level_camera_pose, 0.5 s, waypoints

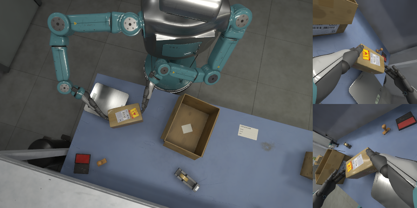R -256 952 224, 95 22 21, 5 56 -82, 30, tips 55 104 74, 27 143 97, 5 154 102. L -134 954 250, -96 21 -19, -28 -57 77, 29, tips 55 -104 74, 27 -143 97, 5 -153 102. Camera 1128, -1 98 21, 100 1 0
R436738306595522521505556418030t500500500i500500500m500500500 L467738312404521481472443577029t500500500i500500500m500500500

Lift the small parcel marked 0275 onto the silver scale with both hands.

R432738314596519518504556417015i502493507m503493508 L460737318402518495486443581014i503509509m502507508
